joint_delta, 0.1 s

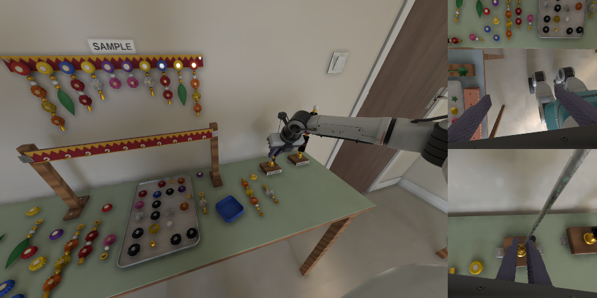R joints 106 70 -117 89 -105 56 -135, 577 -506 90, 47 -17 -87, -34 -94 0, 16. L joints 1 128 44 116 -34 103 -132, 260 267 378, 0 0 -100, 0 -100 0, 128. Torso joints 303. Head -26 33. Camera 150 -39 511, 75 -36 -55, -43 -90 0

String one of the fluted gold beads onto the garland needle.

R479494493492492475509525 E501500
